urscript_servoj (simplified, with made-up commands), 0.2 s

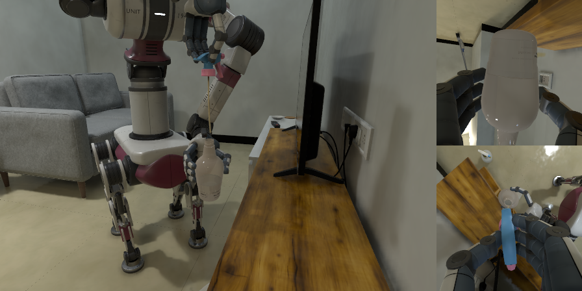R joints 150 -1 40 85 -35 -56 -146, 617 -13 432, -1 1 -100, -96 -27 1, 9, tips 0 -15 144, 23 12 146, 0 12 146, -23 12 146. L joints 94 -5 24 88 -12 81 -119, 610 -10 141, 89 -33 -31, 35 94 0, 68, tips 0 44 145, 23 -37 146, 0 -41 146, -23 -39 147. Torso joints 97. Camera 1196 -312 404, -83 47 -28, 49 87 0
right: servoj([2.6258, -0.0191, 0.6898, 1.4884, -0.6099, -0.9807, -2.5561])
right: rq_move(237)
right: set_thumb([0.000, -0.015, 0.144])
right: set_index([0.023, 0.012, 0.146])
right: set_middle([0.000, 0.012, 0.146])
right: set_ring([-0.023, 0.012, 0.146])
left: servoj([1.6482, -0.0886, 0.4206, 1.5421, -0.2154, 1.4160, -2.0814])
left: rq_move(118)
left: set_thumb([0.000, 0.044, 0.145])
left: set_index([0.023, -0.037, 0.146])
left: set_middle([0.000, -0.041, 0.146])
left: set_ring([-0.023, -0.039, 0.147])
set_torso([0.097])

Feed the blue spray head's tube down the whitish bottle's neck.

right: rq_move(255)
right: set_thumb([0.000, 0.006, 0.134])
right: set_index([0.023, 0.000, 0.141])
right: set_middle([0.000, 0.000, 0.141])
right: set_ring([-0.023, 0.000, 0.141])
left: servoj([1.6495, -0.0884, 0.4214, 1.5445, -0.2143, 1.4174, -2.0818])
left: rq_move(148)
left: set_thumb([0.000, 0.028, 0.143])
left: set_index([0.023, -0.027, 0.145])
left: set_middle([0.000, -0.032, 0.145])
left: set_ring([-0.023, -0.030, 0.146])
